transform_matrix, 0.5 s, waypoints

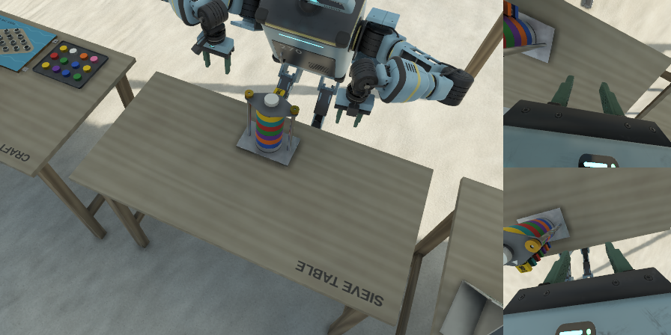R 424 -211 312, 0 0 -100, -1 -100 0, 66. L 420 262 258, 0 -1 -100, -17 99 -1, 49. Base. Camera 1266 298 1241, -48 -21 -85, -42 91 1
right matrix: 1.000 -0.005 -0.001 0.424 -0.005 -1.000 -0.004 -0.211 -0.001 0.004 -1.000 0.312; gripper: 0.066
left matrix: -0.986 -0.170 0.001 0.420 -0.170 0.985 -0.009 0.262 0.000 -0.009 -1.000 0.258; gripper: 0.049
base: 0.000 0.000 0.000

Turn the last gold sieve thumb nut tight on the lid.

right matrix: 1.000 -0.006 -0.002 0.423 -0.006 -1.000 -0.007 -0.220 -0.002 0.007 -1.000 0.310
left matrix: -0.986 -0.170 0.001 0.420 -0.170 0.985 -0.008 0.263 0.001 -0.008 -1.000 0.258
